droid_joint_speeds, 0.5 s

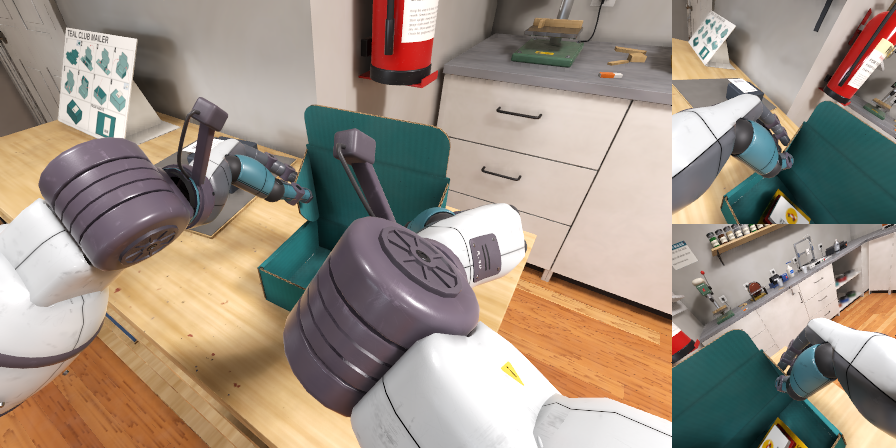R joints 40 47 -49 132 -12 -79 137, 641 -155 170, 68 46 -57, 56 -83 0, 9, tips 22 44 153, 29 75 156, 6 72 154. L joints 26 15 -32 128 -27 -78 108, 646 50 169, 68 -45 -58, -56 -83 -1, 11, tips 22 -42 153, 29 -78 155, 6 -70 154. Torso joints 501. Base. Camera 298 -211 441, 68 39 -62, 47 -88 -3

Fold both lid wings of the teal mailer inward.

[0.11, 0.39, -0.08, -0.08, 0.45, 0.95, -0.26, 0.63, 0.000, -0.027, 0.002, 0.002, 0.037, -0.004, 0.000, 0.025, 0.000, 0.10, 0.47, 0.03, 0.01, 0.89, 0.51, -0.31, 0.63, 0.000, 0.022, 0.001, 0.001, -0.037, -0.002, 0.000, -0.026, 0.000, 0.002, 0.000, 0.000, 0.000]
